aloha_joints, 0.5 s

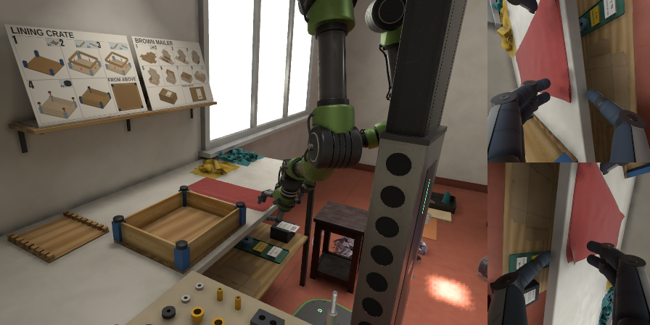R joints -32 -24 94 0 -60 3, 348 -62 10, 67 37 -65, 57 31 76, 55, tips 0 -36 146, 12 35 147, -12 35 147. L joints -43 -27 95 -6 -60 34, 325 84 11, 75 -15 -64, -63 13 -77, 55, tips 0 36 145, 12 -35 146, -12 -36 146. Torso joints 759. Base. Camera -310 979 553, 61 -73 -31, -76 -65 2
[-0.753, -0.475, 1.666, -0.111, -1.048, 0.602, 0.43, 0.000, 0.036, 0.145, 0.012, -0.035, 0.146, -0.012, -0.036, 0.146, -0.552, -0.425, 1.636, -0.005, -1.040, 0.048, 0.43, 0.000, -0.036, 0.146, 0.012, 0.035, 0.147, -0.012, 0.035, 0.147, 0.759, 0.000, 0.000, 0.000]

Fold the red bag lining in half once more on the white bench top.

[-0.750, -0.453, 1.597, -0.112, -1.004, 0.611, 0.43, 0.000, 0.036, 0.145, 0.012, -0.035, 0.146, -0.012, -0.036, 0.146, -0.559, -0.402, 1.567, -0.012, -0.994, 0.064, 0.43, 0.000, -0.036, 0.146, 0.012, 0.035, 0.147, -0.012, 0.035, 0.147, 0.759, 0.000, 0.000, 0.000]
